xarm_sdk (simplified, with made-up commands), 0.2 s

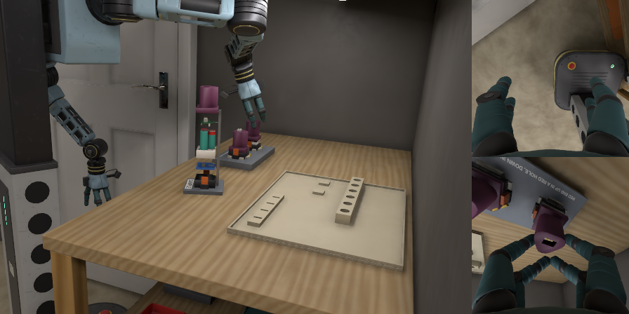R 543 -187 975, 30 -18 -94, 57 82 2, 36, tips 19 -26 131, 19 26 131, -19 7 126, -19 -7 126. L 181 249 608, 0 0 -100, 0 -100 0, 112, tips 19 66 131, 19 -66 131, -19 -66 131, -19 66 131. Base. Camera -372 -1151 1224, 63 73 -27, 77 -64 5
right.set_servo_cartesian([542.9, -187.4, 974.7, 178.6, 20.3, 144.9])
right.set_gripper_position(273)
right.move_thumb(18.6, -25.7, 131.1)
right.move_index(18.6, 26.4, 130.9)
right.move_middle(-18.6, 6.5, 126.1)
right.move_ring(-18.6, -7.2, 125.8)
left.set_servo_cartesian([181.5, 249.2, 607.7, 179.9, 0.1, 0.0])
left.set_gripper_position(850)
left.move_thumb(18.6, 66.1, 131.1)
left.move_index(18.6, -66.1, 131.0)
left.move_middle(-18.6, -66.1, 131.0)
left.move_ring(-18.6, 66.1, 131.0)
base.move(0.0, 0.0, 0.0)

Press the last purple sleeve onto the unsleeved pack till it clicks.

right.set_servo_cartesian([542.0, -187.7, 972.1, 178.7, 20.3, 144.9])
right.set_gripper_position(158)
right.move_thumb(18.6, -10.5, 127.0)
right.move_index(18.6, 2.5, 122.8)
right.move_middle(-18.6, 4.6, 125.2)
right.move_ring(-18.6, -4.5, 125.4)
left.set_servo_cartesian([181.6, 249.2, 607.6, 179.9, 0.1, 0.0])
base.move(0.0, -0.1, 0.0)
